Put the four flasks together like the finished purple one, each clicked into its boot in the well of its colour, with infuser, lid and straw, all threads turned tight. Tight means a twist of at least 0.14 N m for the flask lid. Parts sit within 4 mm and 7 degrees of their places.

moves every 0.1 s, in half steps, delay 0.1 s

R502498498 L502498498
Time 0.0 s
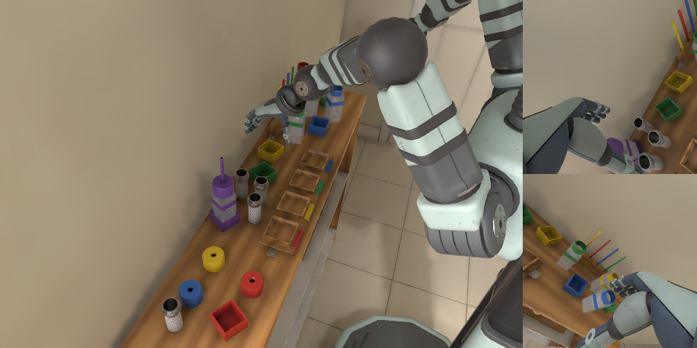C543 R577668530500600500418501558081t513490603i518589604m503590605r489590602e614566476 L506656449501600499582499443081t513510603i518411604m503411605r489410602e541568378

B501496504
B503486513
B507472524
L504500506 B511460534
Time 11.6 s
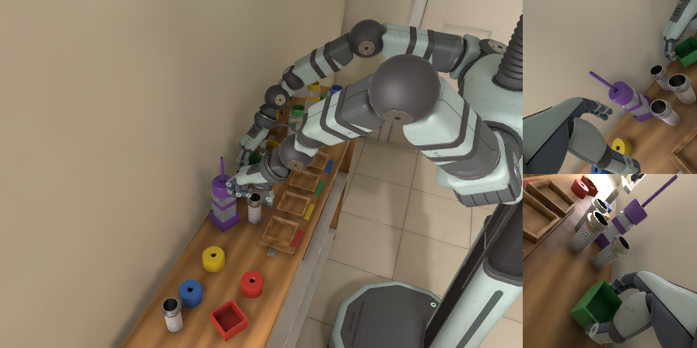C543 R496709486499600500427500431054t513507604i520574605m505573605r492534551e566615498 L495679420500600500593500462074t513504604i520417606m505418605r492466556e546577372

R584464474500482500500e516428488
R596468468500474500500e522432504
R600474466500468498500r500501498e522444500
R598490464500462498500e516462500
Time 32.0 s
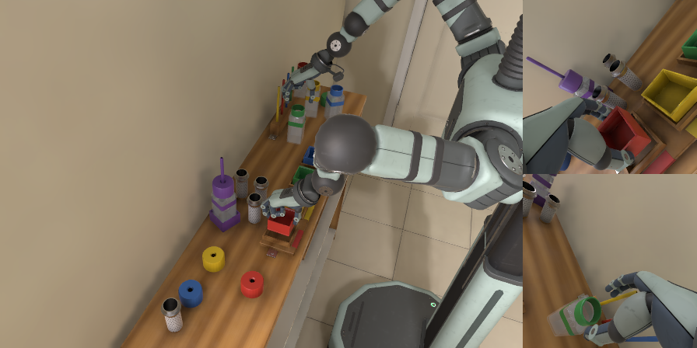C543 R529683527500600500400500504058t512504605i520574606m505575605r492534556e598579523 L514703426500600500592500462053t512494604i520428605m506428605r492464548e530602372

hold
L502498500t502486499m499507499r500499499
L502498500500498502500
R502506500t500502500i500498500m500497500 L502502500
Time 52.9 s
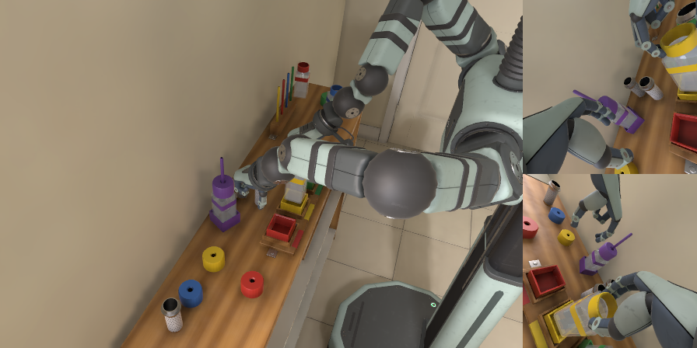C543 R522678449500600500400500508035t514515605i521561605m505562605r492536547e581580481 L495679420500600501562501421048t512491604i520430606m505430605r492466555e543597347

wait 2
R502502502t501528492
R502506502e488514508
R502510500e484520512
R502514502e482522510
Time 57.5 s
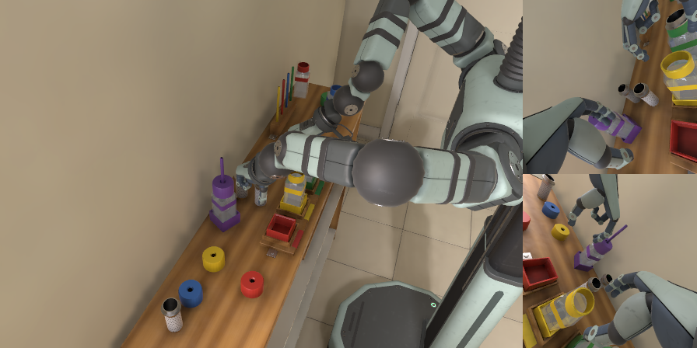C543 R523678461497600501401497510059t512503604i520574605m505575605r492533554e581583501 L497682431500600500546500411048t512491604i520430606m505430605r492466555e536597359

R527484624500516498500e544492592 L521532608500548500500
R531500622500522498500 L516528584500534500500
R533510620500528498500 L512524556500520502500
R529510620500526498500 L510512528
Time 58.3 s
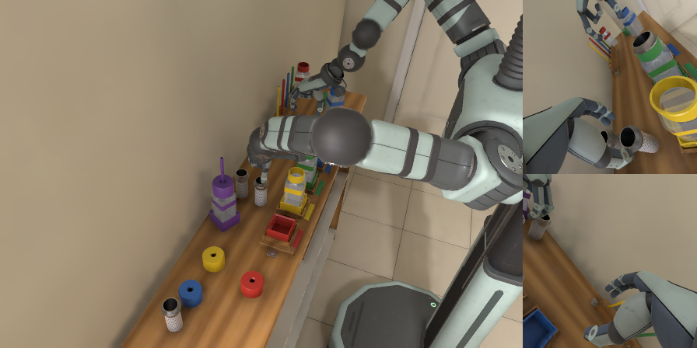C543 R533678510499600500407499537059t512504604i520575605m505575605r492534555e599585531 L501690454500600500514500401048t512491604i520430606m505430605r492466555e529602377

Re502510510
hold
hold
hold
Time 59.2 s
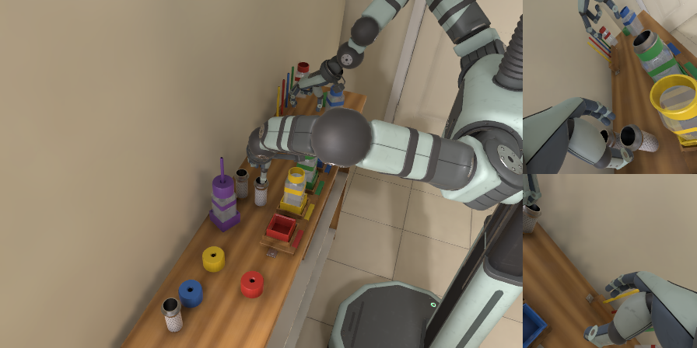C543 R533679512499600500407499537059t512504604i520575605m505575605r492534555e600585532 L501690454500600500514500401048t512491604i520430606m505430605r492466555e529602377

hold
L504510500t500498500i500501499m500502500
L504522500t500499500i500500499m500501500
L504526500t501491500i500503500m500504500r500500499
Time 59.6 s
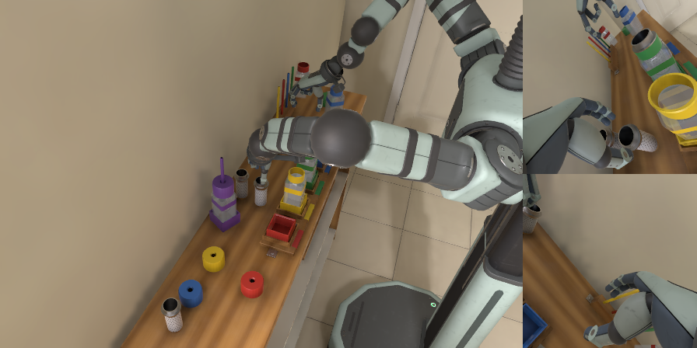C543 R533679512499600500407499537059t512504604i520575605m505575605r492534555e600585532 L501693454500600500514500401046t512490605i520431605m505431605r492466555e529603377

L504524500t500499500i500501500m500501500r500500501
L502518498t500494499i500504500m500503499r500499500
L502512498t500502500i500501500m500499500r500500501
Lm500499500
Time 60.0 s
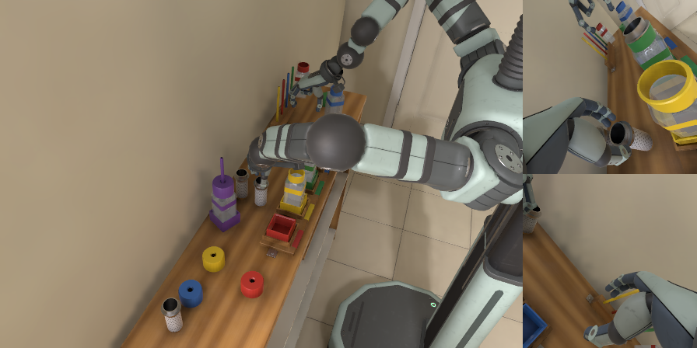C543 R533679512499600500407499537059t512504604i520575605m505575605r492534555e600585532 L501697454500600500514500401039t513485604i520434605m505434605r492466555e528606378

hold
L502498500
hold
R504500502 Lt500498500i500502500m500501500
R516500520500496500500 Lt500495500i500505500m500504500
R532498544500492500500
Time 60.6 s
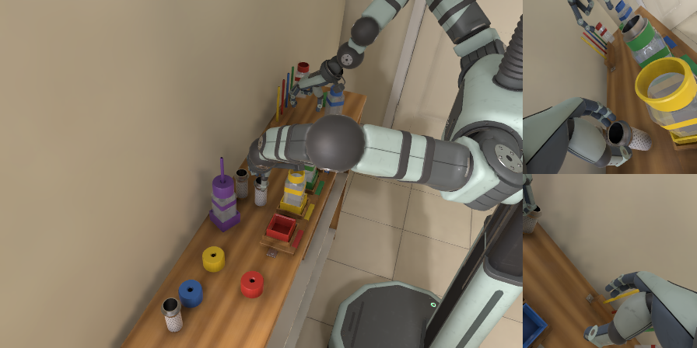C543 R533679513500600500407499536059t512504604i520575605m505575605r492534555e602586534 L501698454500600500514500401041t513487605i520434605m505433605r492466556e528606378

R552500574500488500500 Lt500495500i500505500m500504500
R568506596500484500500 Lt500496500i500505500m500504500
R577512606500480500500e636564577 Lt500496500i500505500m500504500
R577514606502478500500e640580563 Lt500496500i500505500m500504501
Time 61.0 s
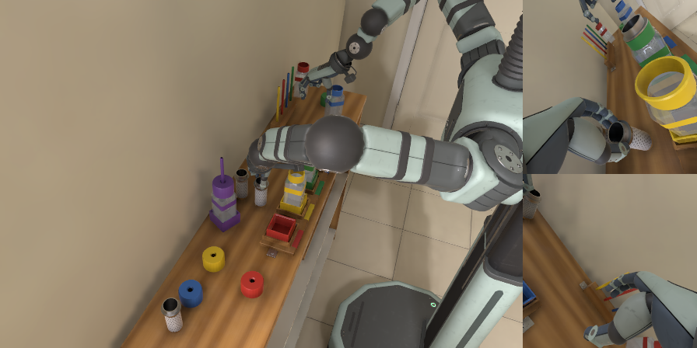C543 R545680530500600500404500527059t512504604i520575605m505575605r492534555e626594549 L501697454500600500514500401030t513482605i520440605m505438605r492466556e528606378

R575512606502474498500 Lt500501500i500499500m500504501
R568508600502474498500 Lm500505500
R554508576502478500500e580586512 Lm500506500
R538510552500484500500e548574506 Lt500492499i500504499m500501499r500500499
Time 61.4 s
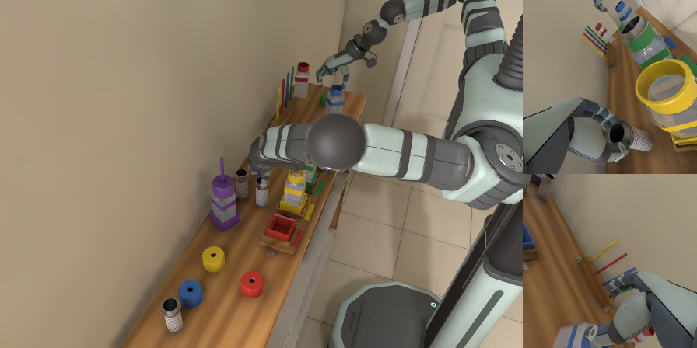C543 R560683552500600500400500509059t512504604i520575605m505575605r492534555e652614556 L502697454500600500514500401029t513483605i520440606m505443606r492466556e528606378

R520506526e516538502 Lt501486498i500507499m500502499r500500498
R508500506502498498500e504510502 Lt501482496i499508499m500504498r500500497
Lt501485497m500506498
L502498498i499509498m500507497r500500498
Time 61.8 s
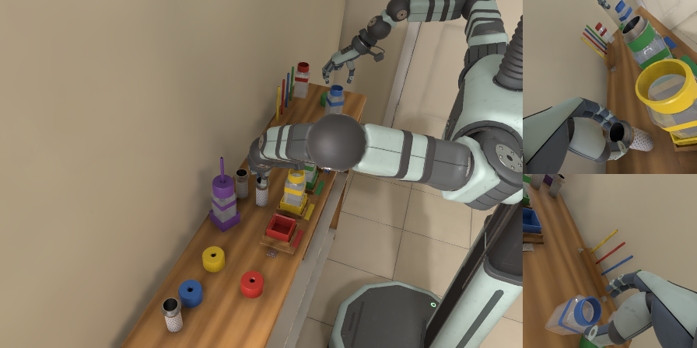C543 R563684557500600500400500503059t512504604i520575605m505575605r492534555e655620556 L501697454500600500514500401025t513480605i520441606m505442606r492466553e528606378

L502488498r500500498
L502472498r500500498
L502440498
L506410498t501486496i499508498m500506498r500500498
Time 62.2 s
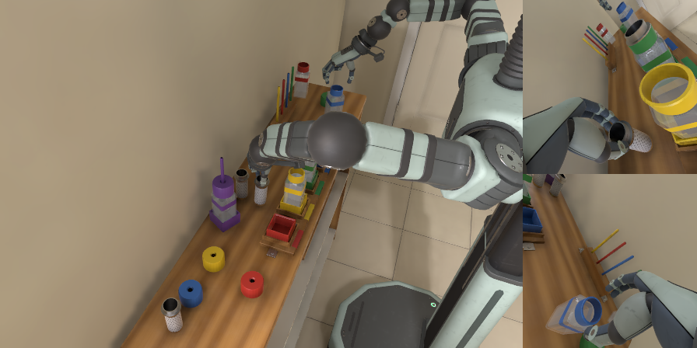C543 R563684557500600500400500503059t512504604i520575605m505575605r492534555e655620556 L501693454500600500514500401025t513480605i520442606m505443605r492466551e529602377

L512388496e530444476
L520382494e534446474
L532386494r500499498
L544400492
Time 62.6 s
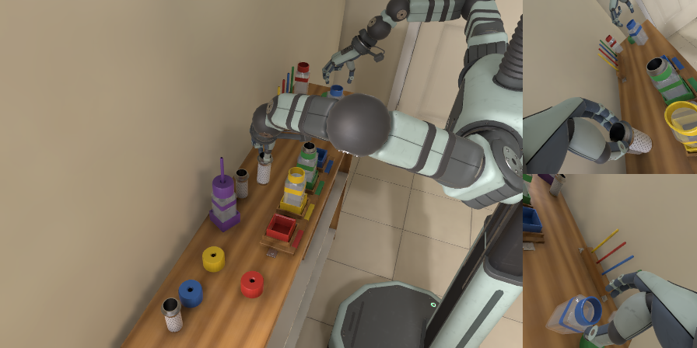C543 R563684557500600500400500503059t512504604i520575605m505575605r492534555e655620556 L504670453500600500514500401025t513481605i520442605m506443605r492466549e537589371

L564430486
L580462480
L574490478502500498500r500499499
L554508480
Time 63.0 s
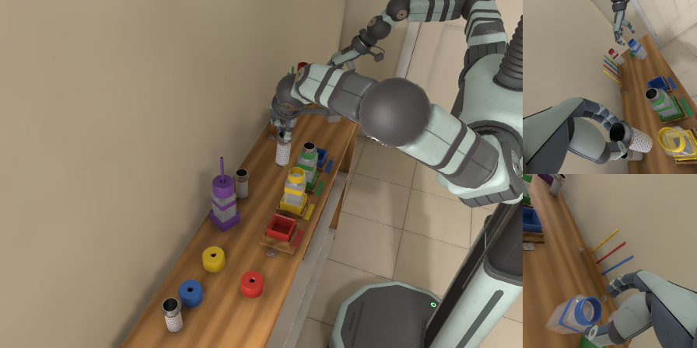C543 R563684557500600500400500503059t512504604i520575605m505575605r492534555e654620556 L518657451499600500514500401025t513481605i520442605m506443605r492465548e545582363

L530512488
hold
hold
hold
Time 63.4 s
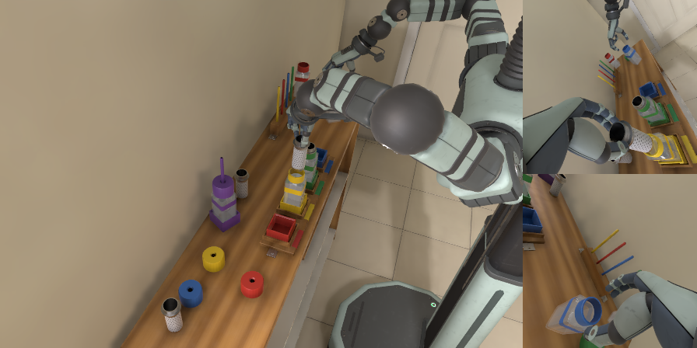C543 R563684557500600500400500503059t512504604i520575605m505575605r492534555e654620556 L524659449500600500514500401025t513481605i520442605m506443605r492464547e545582362

hold
L502498496
L502498494
R502496496
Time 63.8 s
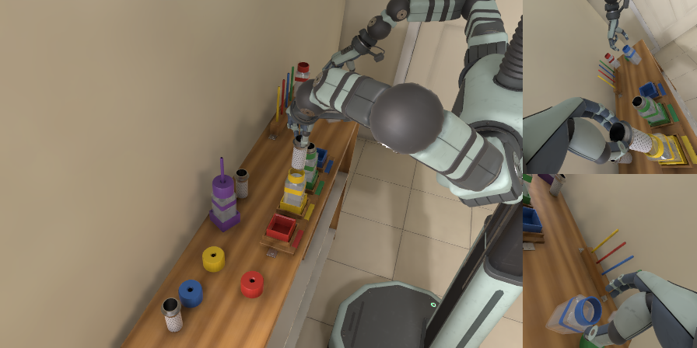C543 R563684557500600500400500503059t512504604i520575605m505575605r492534555e654620556 L524658449500600500514500401025t513481605i520442605m506443605r492464547e545582361

hold
R502498496
hold
hold
R502510496t500502500i500499500 L496508498500500496500
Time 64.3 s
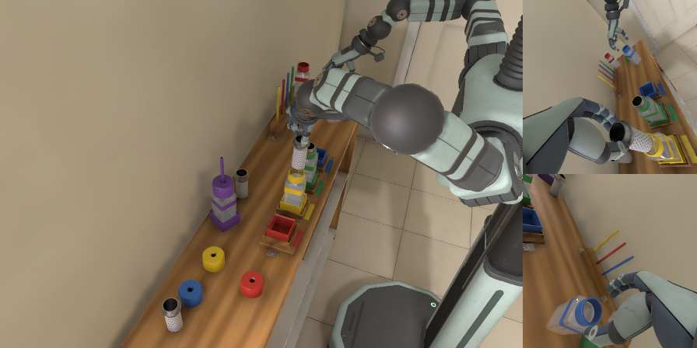C543 R563684556500600500400500503059t512504604i520575605m505575605r492534555e654620556 L524658448500600500514500401025t513481605i520442605m506443605r492464547e545583361

R500524496t500507500i500497500m500498499 L492516498502500494500
R500534496t500502500i500498500m500499500e494506502 L494520498502500494500
R500534498m500498500 L498522498
R502526498 L502534496
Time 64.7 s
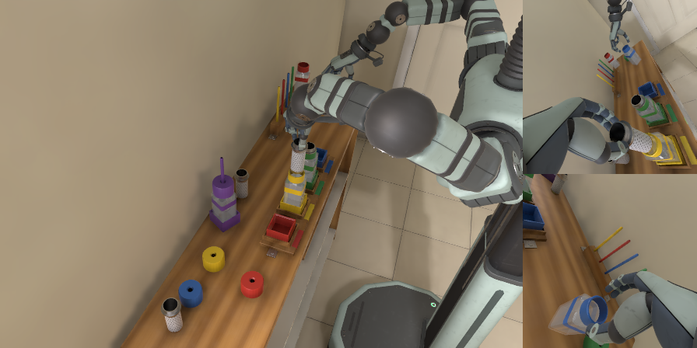C543 R563690556500600500400500503053t512508604i520572605m505574605r492534555e653621557 L522662449504600501514500401025t513481605i520442605m506443605r492464547e543586362

R502516498 L504546496t502485497m499505499r500499500
R502508498 L502556496
L500558498
L500556498
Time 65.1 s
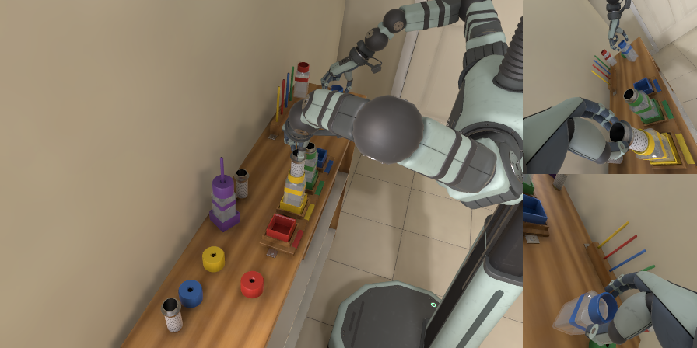C543 R563693556500600500400500503054t512506604i520572605m505573605r492534555e653621557 L523673449504600501514500401025t513480605i520442605m505443605r492464547e539590364

L502548498
L502532496500500502500
L502518496
hold
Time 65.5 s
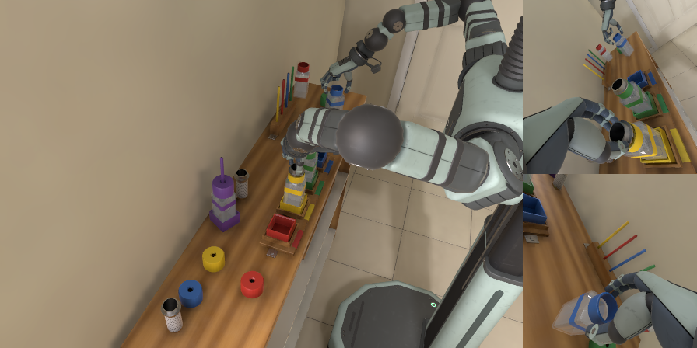C543 R563693556500600500400500503054t512506604i520572605m505573605r492534555e653621557 L522682449504600501514500401025t513480605i520442605m505443606r492463547e536594366

hold
L502500498
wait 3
Rt500504500i500496500m500497500 Lt501493498i499504499m500503499
Rt500506500i500494500m500495500 L502498496t500501500i500501500m500501500
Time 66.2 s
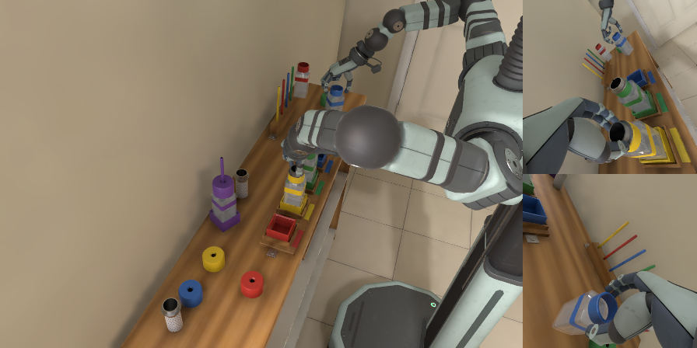C543 R563693556500600500400500503054t512507604i520572605m505572605r492534555e653621557 L523682449503600501514500401025t513480605i520442605m505443605r492463547e536594366

Li500499500m500499500
Rt500505500i500495500m501495500 L500494498e496504496
Rt500504500i500495500m501495500 L500486498t500499500i500499500m500498500
Rt500504500i500495500m500495500 L498482498t500501500i500498500
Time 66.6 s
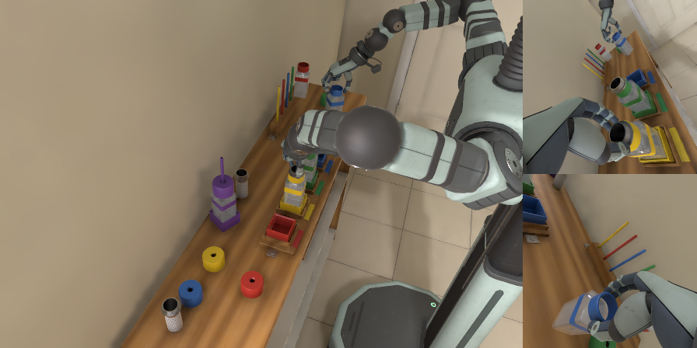C543 R563693556500600500400500503041t512513604i520566605m505566605r492534555e653620557 L523681449503600501514500401029t513483605i520441606m505442606r492463547e536594365

Rt500499500i500498500m500495500 L482482502t500504500i500495500m500495500
Rt501500500i499500500m500499500 L458488508500496500500t500507500i500493500m500492500r500501504
Rt501511499i499496500m500496499 L424504518500488500500t500508500i500492500m500490500
Rt502522495i499490498m500492497r500500498 L398522526500480502500r500501504
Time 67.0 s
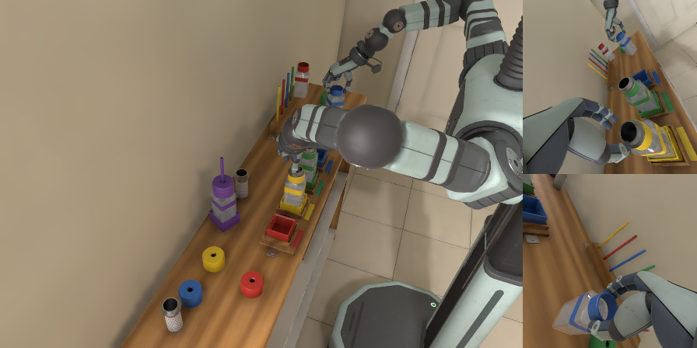C543 R563693556500600500400500503039t513512604i520564605m505563606r492534555e653620557 L516679450504600501517500401039t513487605i520435606m505435606r492464549e534594369

Rt501521496 L394540537498464504500r500501504
Ri499489498m500490497r500500497 L402550542498452506500r500501504
Ri499489498 L422544536498464506500r500501503
R504496498t501520495r500500498 L446530522500482504500
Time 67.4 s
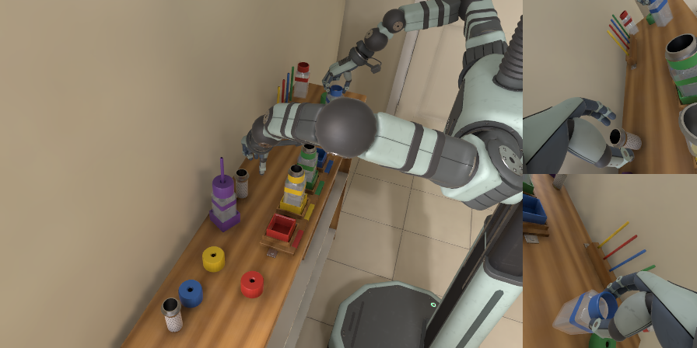C543 R563693556500600500400500503036t513515604i520563605m506563605r492534552e653620557 L494688459501600500542499409048t513491605i520431606m505430606r492466554e529601384

R504486496t501521495r500500498 L472514508
R504474492i499489498m499490497r500500498
R498468476500492502500t502522495r500500498
R490466454500484500500i499488498m500489497r500501498
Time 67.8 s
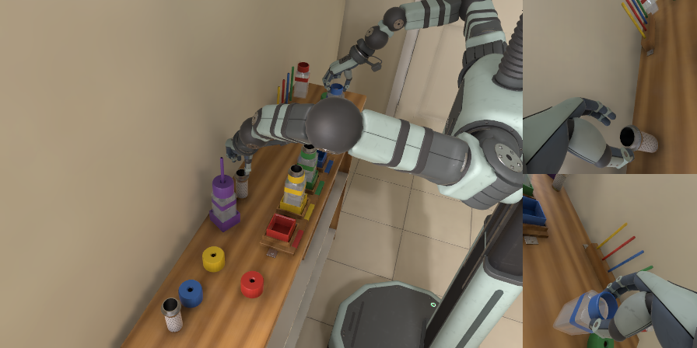C543 R563690555500600500400500503035t512515604i520562605m505563605r492534550e654620556 L488691461501600500546500411048t513492605i520431606m505430606r492466555e528604386

R478462422500470500500t502525493i498487497m500488496 L500498498500498500500
R467458396500460500500t502527492i498486497m500487496r500501499e446438496
R465460384500452498500r500501499e434436492
R463464380500446498500
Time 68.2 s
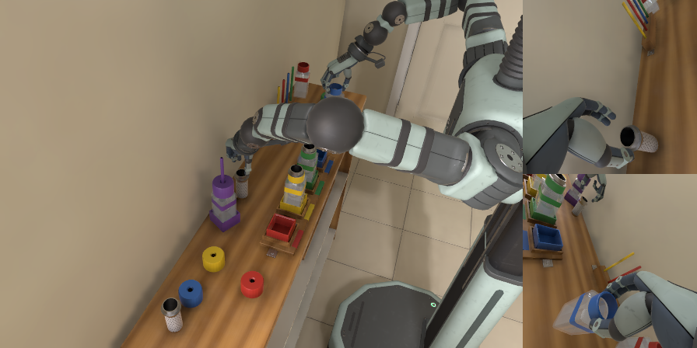C543 R557682538500600500402500478035t512515604i520562605m505563605r492535548e643608556 L488691461501600500547500412048t513492605i520431606m505430606r492466555e528604386

R459472380500440500500t503527492r500501499
R457478380498436500500
R457488380498442500500
R457496386500452500500
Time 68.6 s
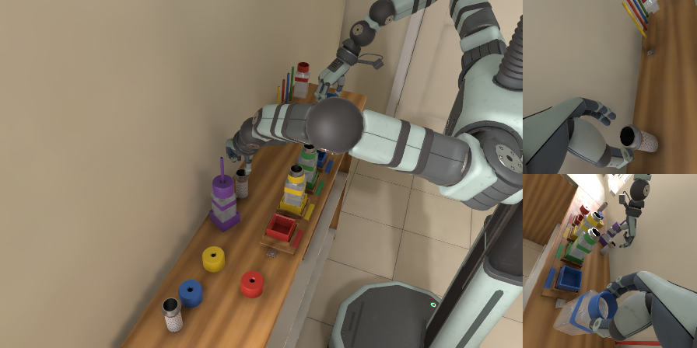C543 R548676512500600500422500438035t512515604i520562605m505563605r492536547e622596549 L488691461500600500547500412048t513492605i520431606m505430606r492466555e528604386

R470500410500468502500
R482502438498484502500
R494502470498494502500
hold
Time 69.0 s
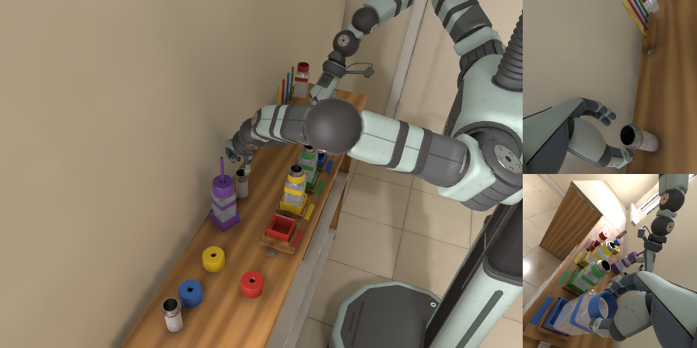C543 R542677495500600500436500423035t512515604i520562605m505563605r492536547e610594544 L488691461501600500547500412048t513492605i520431606m505430606r492466555e528604386

L504498500
R502498500500500500500
hold
hold
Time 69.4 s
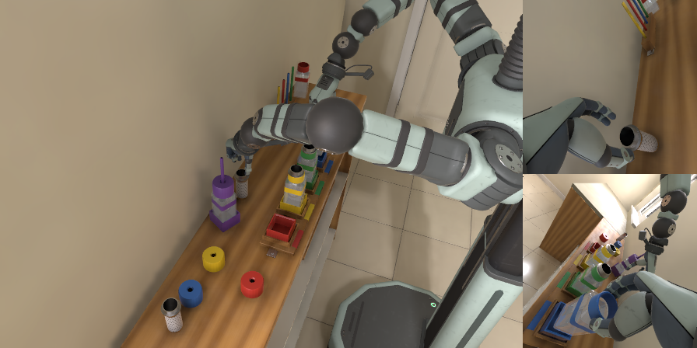C543 R542677495500600499437499423035t512515604i520562605m505563605r492536547e610594544 L488691461501600500547500412048t513492605i520431606m505430606r492466555e528604386

R502498500
R500500502 L502498500
hold
R502498500 L502500500
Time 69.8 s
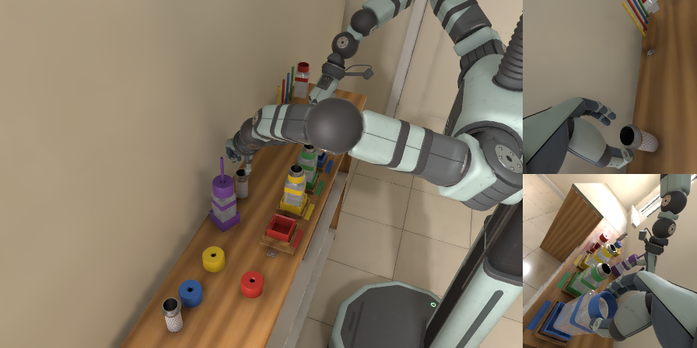C543 R541677495500600499437499423035t512515604i520562605m505563605r492536547e610594544 L488691461501600500547500412048t513492605i520431606m505430606r492466555e528604386

hold
hold
R504504498
R504510500498498498500
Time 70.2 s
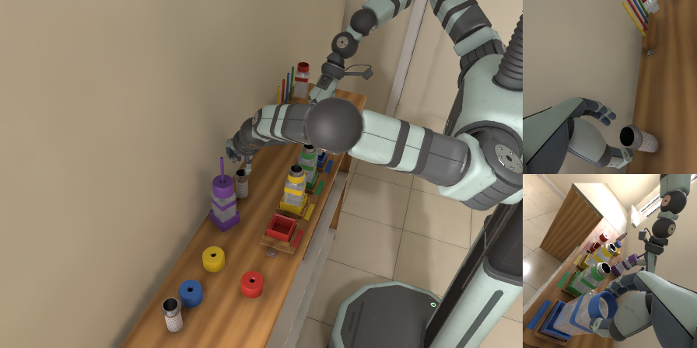C543 R541677495500600499437499423035t512515604i520562605m505563605r492536547e610594544 L488691461501600500547500412048t513492605i520431606m505430606r492466555e528604386

hold
hold
hold
L502498498
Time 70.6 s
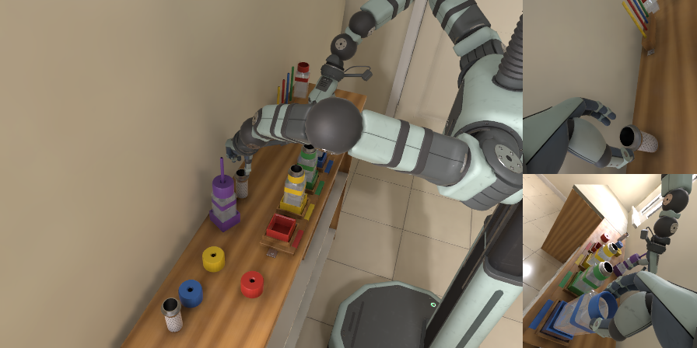C543 R542679496501600498437499422035t512515604i520562605m505563605r492536547e610595544 L488691461501600500547500412048t513492605i520431606m505430606r492466555e528604386

hold
hold
R502502496 L502508498t500498500i499502500m500503500
R502506496 L504518498t500497500m500502500
R502510496e492514504 L504524498500500502500t500488499i499506500m500506499r500500499
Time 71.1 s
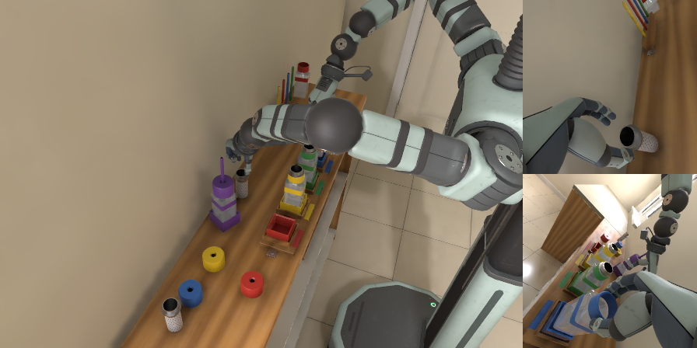C543 R542679495501600498437499422035t512515604i520562605m505563605r492536547e609595544 L488692461501600500547500412047t513491605i520432606m505431606r492466555e528605387

R502514498 L502522498t500499500i500501500m500501500r500500501
R502524500498500500500 L502520498t500501500
R502532500 L502512498
R502532500
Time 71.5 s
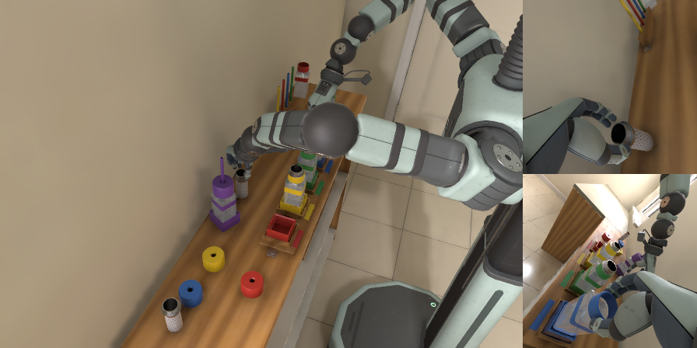C543 R542684495501600498437499422035t512515604i520562605m505563605r492536547e607599545 L488697461500600500547500412041t513487605i520434606m505433606r492466556e527607387

R502526498 L502500498
R502520498
R502516498
R502520500
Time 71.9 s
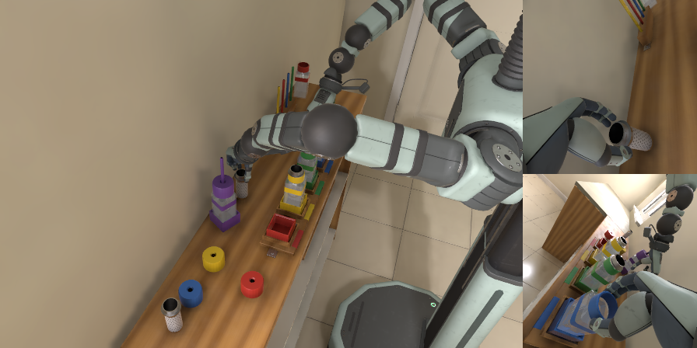C543 R541689495501600498437498422035t512516604i520562605m505563605r492536547e606601546 L488697461500600500547500412042t513488605i520433606m505433606r492466556e527607387

R504528500
R506528500
R506526502
hold
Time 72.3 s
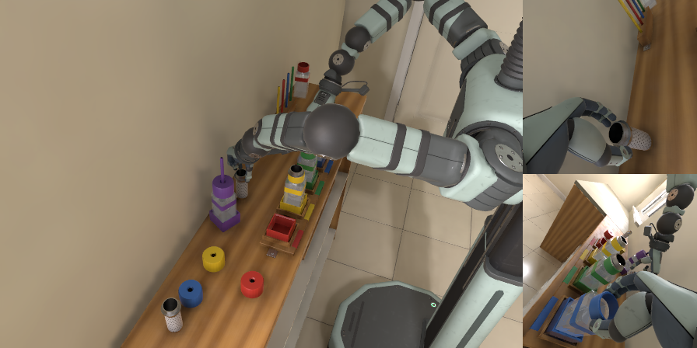C543 R541689495499600498437497422035t512514604i520560605m505561603r492536547e605601546 L489697461500600500547500412042t513488605i520433606m505433606r492466556e527608388

L498500500
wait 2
L498500500
hold
L498500500
hold
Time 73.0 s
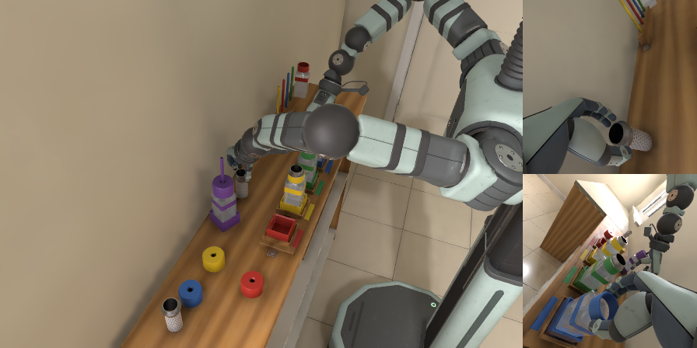C543 R541689495499600497437498422035t512514604i520560605m505561603r492536547e605601545 L488697461500600500547500412042t513488605i520433606m505433606r492466556e527608388

hold
R504512500500500498500t502522495i499491498m500492498 Lt500498500i500502500m500502500
R504500498500500500500t501508499i500497499m500497499 Lt500495500i500505500m500505500
R502498496t500499500i499500500m500500499 Li500505500m500505500
R502498496i500501500m500500499 Lt500495500i500506500m500506500
R504496498t499500500m500501500 Lt500495500i500506500m501506500
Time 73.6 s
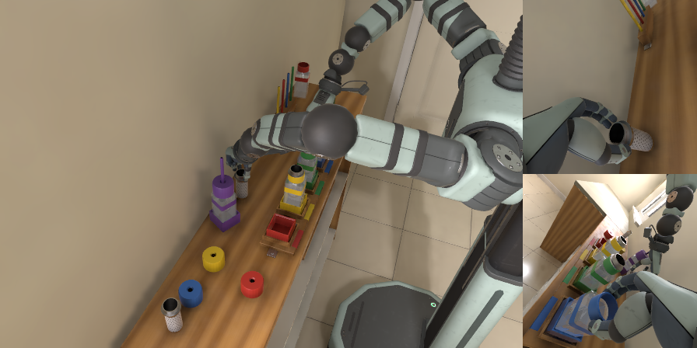C543 R541689495500600497437498422038t512511604i520561605m505561603r492536547e605601545 L488698461500600500547500412034t513484605i520438606m505438606r492466556e527608388

R504494498t500501500i500501500 Lt500495500i500506500m501506500
R504482498t500498500i500503500m500503500 Lt500499500m500506500
R500468502t500495500i500507500m500508501r500499502 Lt500496499i500503499m500502499
R494462514500506500500t500492500i500510500m500511501r500499504 Lt501490497i500504498m500503498r500500498
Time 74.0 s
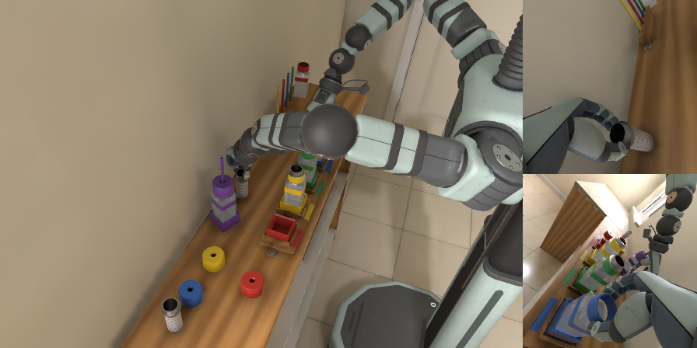C543 R541686495499600497437498422042t512510604i520564605m505564604r492536547e607599545 L488697461500600500547500412028t513483605i520443606m505443606r492466556e527608388

R488464532500512500500t501491500i500512500m500513501r500499504 Lt501484496i499505498m500504497
R488478564502520500500t501493500i500510500m500510501r500499505 Li499506499m500505498r500500497
R492492590502526500500r500499504 Li499507499m499506498
R507508604502526500500i500503500m500502500r500499503e542522526 Lt501487497r500500498
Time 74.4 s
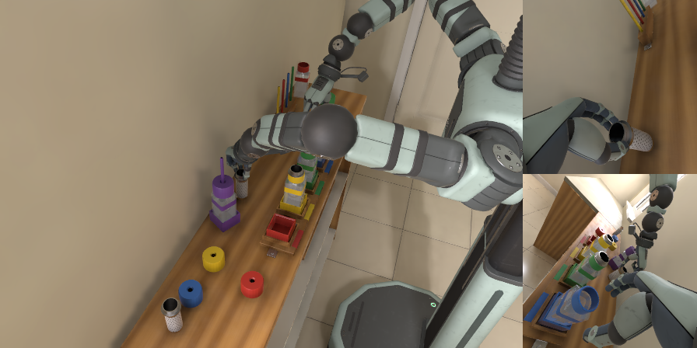C543 R539681505499600498429498430065t513500604i520577605m505578605r492534553e614598548 L488697461500600500547500412026t513480604i520442605m506442605r492466553e527608388

R521522608502524500500r500500502 L502496500r500500498
R531532606502520500500 L502486500m500506498r500500498e500502496
R534534602502518500500 L506472500
R538536596500514500500 L516448506r500500498
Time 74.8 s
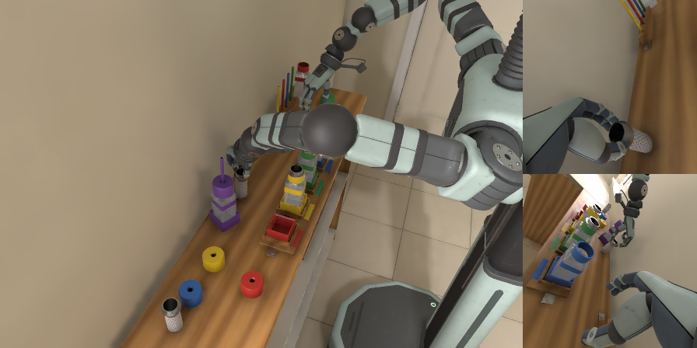C543 R543686528499600499418499442068t513499604i520579605m505579605r492534555e625604553 L488696461500600500547500412025t513480604i520442606m505443605r492466551e527607387

R540536596500510500500 L530424516
R542538598502508500500 L550414526
R542538598502508498500 L568414536t502487497i499508498r500499498
R540538598500506498500 L578422544500500498500
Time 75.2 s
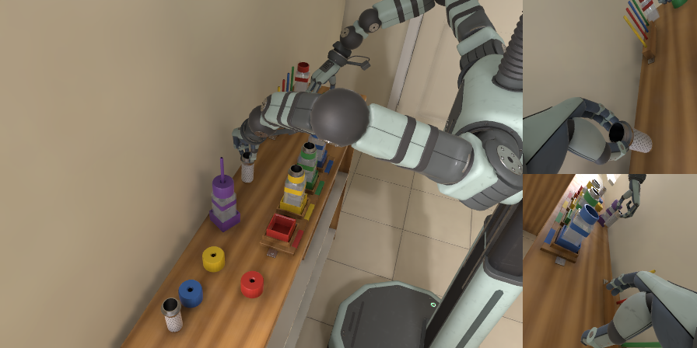C543 R552695550499600499414499449068t513499604i520579605m505579605r492534555e632610556 L496680466499600500547500412025t513480604i520442606m505443605r492466549e532594387

R538536598500506500500 L582430548
R534534596 L584442550
R532532592502502500500 L590446552r499499499e528464538
R524528572 L592452556
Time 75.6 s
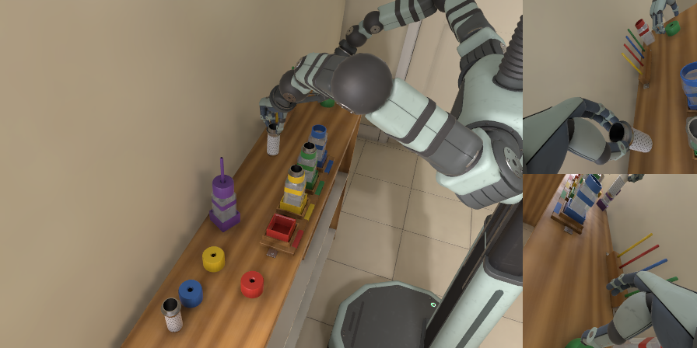C543 R560703572500600499412500452068t513499604i520579605m505579605r492534555e632616557 L514666477500600500547500412025t513481604i521442606m505443605r492465548e539584394

R516520546 L592462556502500500500
R508510522 L596470558
L588478554
R500496496500502500500 L570494542
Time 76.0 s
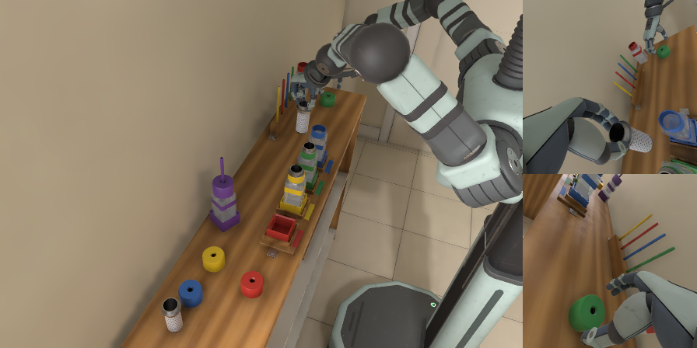C543 R563707581500600500412500452068t513499604i520579605m505579605r492534555e629618558 L534658490500600500547500412025t513481604i521442606m505443605r491464547e547578405

L548504528
L522506512
hold
R502498496
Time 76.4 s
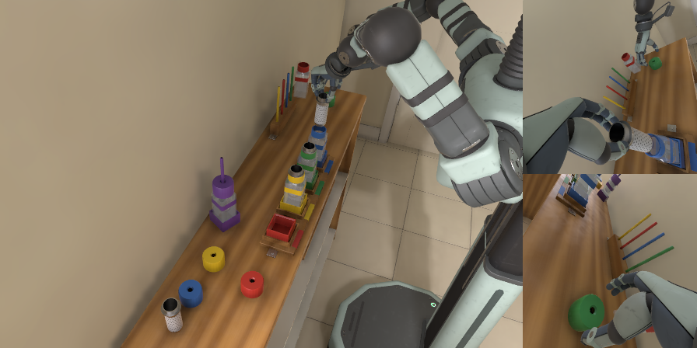C543 R563707581500600500412500453068t513499604i520579605m505579605r492534555e629618558 L542659495500600500547500412025t513481604i521442606m505443605r491464547e550578411

hold
hold
hold
L504498496
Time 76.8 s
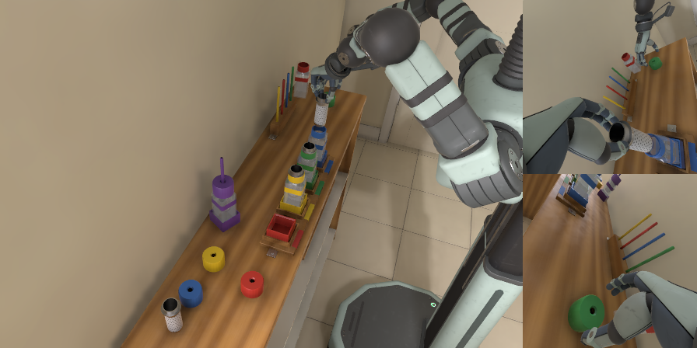C543 R563707581500600500412500453068t513499604i520579605m505579605r492534555e630618558 L542659495500600500547500412025t513481604i521442606m505443605r491464547e550578410

hold
R502496496 L502496496
hold
hold
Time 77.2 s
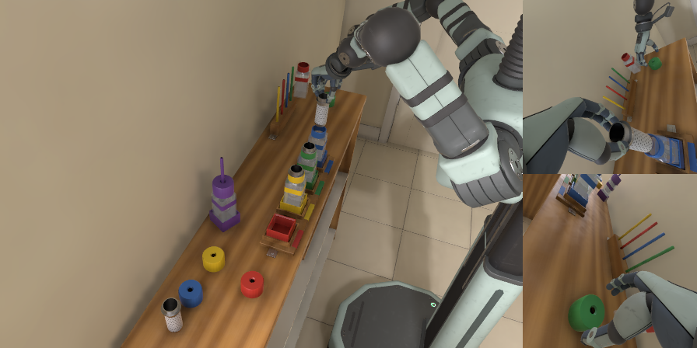C543 R563707581500600500412500453068t513499604i520579605m505579605r492534555e630618558 L542658495500600500547500412025t513481604i521442606m505443605r491464547e550578410

hold
R500508496t500503500i500498500m500499500 L500510496502500498500
R500520496t500508501i500496501m500497500r500500499 L498520494504500496500
R500532496t500503500i500499500m500499500r500500501 L498522494
